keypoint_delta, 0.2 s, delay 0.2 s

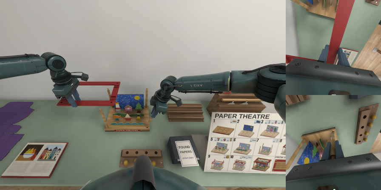R 58 473 379, -26 97 0, 1 0 -100, 13. L -330 382 382, -1 100 0, 0 0 -100, 29. Base. Head 0 41. Camera 625, 0 66 75, 100 0 0

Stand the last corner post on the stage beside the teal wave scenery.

R501505500500500487500499513 L500500500500499529500499471 B500500500
